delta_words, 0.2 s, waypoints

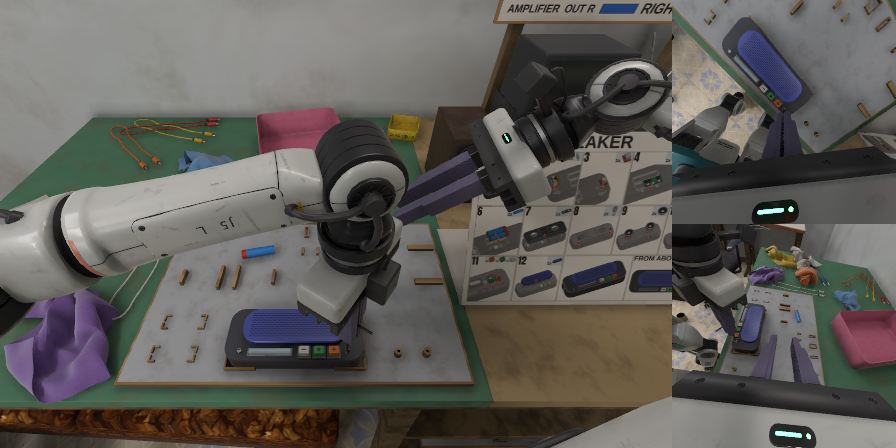R 96 311 344, -77 63 5, 4 -4 100, 26. L 18 406 206, 0 100 1, 55 0 83, 2. Base. Head -19 45. Camera 524, 0 71 71, 100 0 0

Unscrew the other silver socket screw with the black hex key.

R right 0 tipnear 1 L right 0 ccw 3 close 2 B500500500
